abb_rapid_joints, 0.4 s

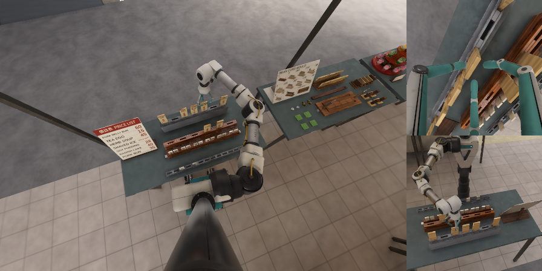R joints 81 29 -73 64 -102 98 25, 648 -148 252, -1 0 -100, -99 -14 1, 41, tips 0 -26 199, 23 14 199, -23 13 199. Torso joints 480. Base. Camera 35 -18 1159, 35 -7 -93, -20 -98 0
MoveAbsJ [81.4,29.4,-73.3,64.2,-102.4,98.1,24.7], vmax, fine, tool0;
g_MoveTo 40.6;
Set_thumb [0.0,-26.2,199.3];
Set_index [23.3,13.7,199.3];
Set_middle [-23.2,13.4,199.1];
Set_torso [479.7];
Set_base [0.0,0.0,0.0];

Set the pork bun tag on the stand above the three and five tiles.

MoveAbsJ [80.1,29.4,-73.7,64.1,-103.3,96.1,24.9], vmax, fine, tool0;
g_MoveTo 40.8;
Set_thumb [0.0,-26.0,199.2];
Set_index [23.4,13.9,199.2];
Set_middle [-23.7,13.6,199.5];
Set_base [-0.1,-0.1,0.0];
